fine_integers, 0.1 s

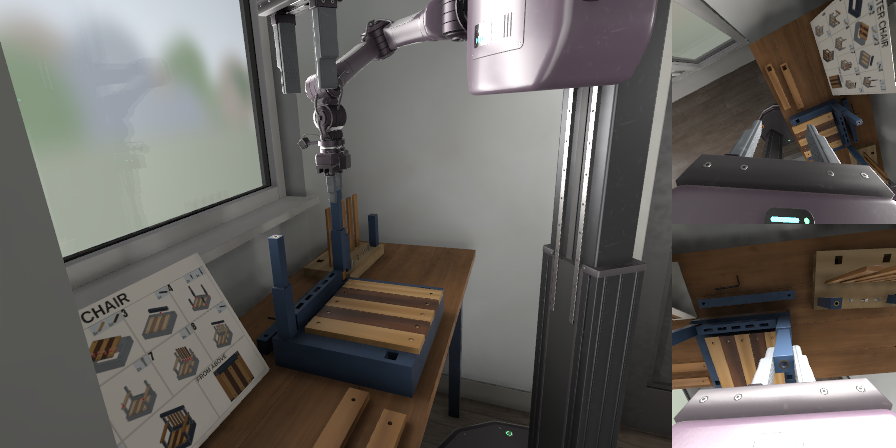R 387 -330 313, 0 0 -100, -58 -82 0, 24. L 503 237 576, 0 -1 -100, 43 -90 0, 63. Base. Camera 559 696 546, -15 -95 -29, -98 18 -7
38662,-33008,31301,29925,-9509,47,2391,50328,23686,57616,30594,6924,-27,6336,0,0,0

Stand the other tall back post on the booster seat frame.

38595,-32991,30817,29970,-9385,34,0,50323,23687,57618,30588,6922,-29,6336,-5,2,2
